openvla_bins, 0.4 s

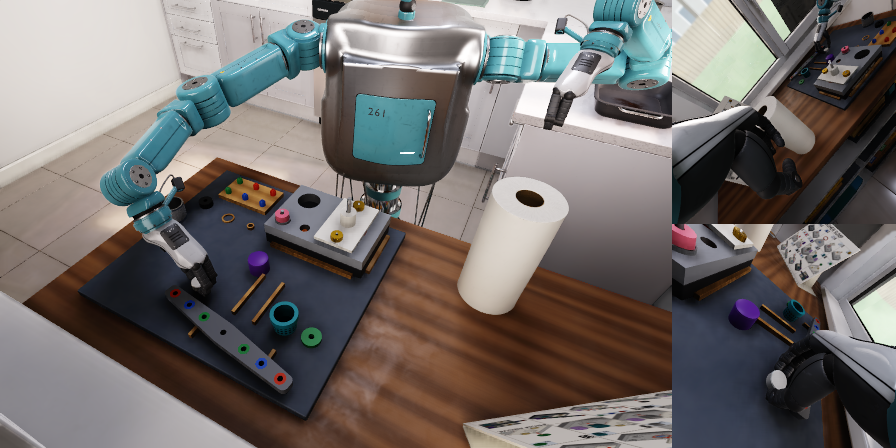R -270 111 766, -3 73 68, 78 45 -44, 28, tips 16 25 124, 24 68 125, 7 68 125. L 418 -190 758, -2 73 69, 62 -53 58, 12, tips 17 -27 106, 18 -66 108, 7 -43 74. Base. Camera 650, 2 -73 -68

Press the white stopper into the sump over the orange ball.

128 128 128 128 128 128 27 128 131 127 127 126 127 128 126 128 128 128 128 128 128 128 34 128 128 128 128 128 128 128 128 128 128 128 128
